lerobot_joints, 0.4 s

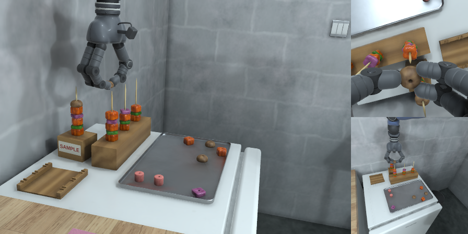R joints 114 24 -119 85 -73 23 88, 879 -148 208, 0 0 -100, 48 88 0, 16, tips 0 -21 158, 15 18 160, -15 18 160. Torso joints 712. Base. Camera 625 708 419, 8 -95 -31, -99 -11 6
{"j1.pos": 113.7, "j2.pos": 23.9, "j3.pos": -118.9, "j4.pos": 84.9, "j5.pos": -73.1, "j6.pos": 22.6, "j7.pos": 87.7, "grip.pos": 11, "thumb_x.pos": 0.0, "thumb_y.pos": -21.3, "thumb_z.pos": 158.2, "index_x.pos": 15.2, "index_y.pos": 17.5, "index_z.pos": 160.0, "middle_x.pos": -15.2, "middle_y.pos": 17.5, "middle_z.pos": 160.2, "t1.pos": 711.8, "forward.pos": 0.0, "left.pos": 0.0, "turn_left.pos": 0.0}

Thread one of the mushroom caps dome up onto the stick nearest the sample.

{"j1.pos": 113.6, "j2.pos": 24.2, "j3.pos": -118.4, "j4.pos": 86.4, "j5.pos": -73.1, "j6.pos": 22.1, "j7.pos": 88.9, "grip.pos": 1, "thumb_x.pos": 0.0, "thumb_y.pos": -17.0, "thumb_z.pos": 156.5, "index_x.pos": 15.2, "index_y.pos": 12.9, "index_z.pos": 158.0, "middle_x.pos": -15.2, "middle_y.pos": 13.6, "middle_z.pos": 158.5, "t1.pos": 711.8, "forward.pos": 0.0, "left.pos": 0.0, "turn_left.pos": 0.0}
